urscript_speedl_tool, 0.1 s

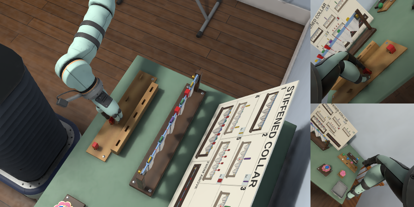R -358 521 75, 0 100 0, 88 0 -48, 81, tips 13 -10 103, 18 89 104, 3 90 105. L -131 874 400, 1 100 0, -88 1 47, 8, tips 13 -25 104, 13 -54 105, 5 -36 62. Camera 904, 0 89 46, 100 0 0

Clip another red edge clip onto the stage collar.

speedl(in_tool([0.000, 0.000, 0.000, 0.00, 0.00, 0.00]), a=5) # right
rq_move(0) # right
set_thumb([0.000, 0.000, 0.000]) # right
set_index([0.000, 0.000, 0.000]) # right
set_middle([0.000, 0.000, 0.000]) # right
speedl(in_tool([0.000, 0.000, 0.000, 0.00, 0.00, 0.00]), a=5) # left
rq_move(249) # left
set_thumb([0.000, -0.011, 0.000]) # left
set_index([0.005, 0.017, 0.000]) # left
set_middle([0.000, 0.000, 0.000]) # left
